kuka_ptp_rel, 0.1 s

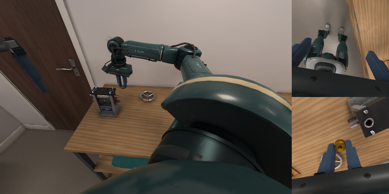R joints 83 66 -79 89 -92 94 -85, 478 -405 213, 0 1 -100, 95 30 0, 21. L joints 129 9 -90 88 -52 97 -98, 351 -32 445, 0 0 -100, 0 -100 0, 110. Torso joints 497. Base. Head -54 41. Camera 78 -68 572, 44 -61 -66, -81 -58 0

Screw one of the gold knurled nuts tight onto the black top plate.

R: PTP_REL {A1 0.94, A2 -5.68, A3 -0.05, A4 -6.77, A5 -0.74, A6 0.88, A7 -3.77}
R: GRIP(7.9)
